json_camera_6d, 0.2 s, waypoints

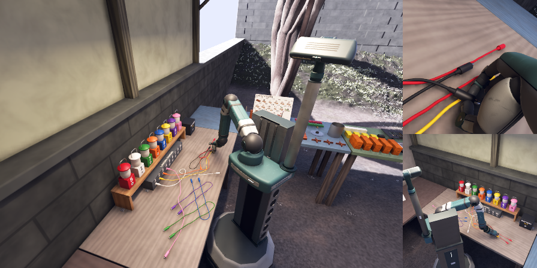R 100 159 1697, -25 83 50, 1 -51 86, 1, tips 18 35 105, 19 58 107, 7 44 67. Base. Camera 1752, 2 -86 -51
{"arm": {"position": [0.100, 0.159, 1.697], "rotation": [-0.967, -0.225, -0.120, 0.012, -0.510, 0.860], "gripper": 0.001, "thumb": [0.018, 0.035, 0.105], "index": [0.019, 0.058, 0.107], "middle": [0.007, 0.044, 0.067]}, "base": [0.000, 0.000, 0.000]}

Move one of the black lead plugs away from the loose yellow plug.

{"arm": {"position": [0.099, 0.152, 1.693], "rotation": [-0.968, -0.219, -0.121, 0.006, -0.505, 0.863], "gripper": 0.000, "thumb": [0.018, 0.038, 0.104], "index": [0.020, 0.053, 0.105], "middle": [0.007, 0.044, 0.065]}, "base": [0.000, 0.000, 0.000]}
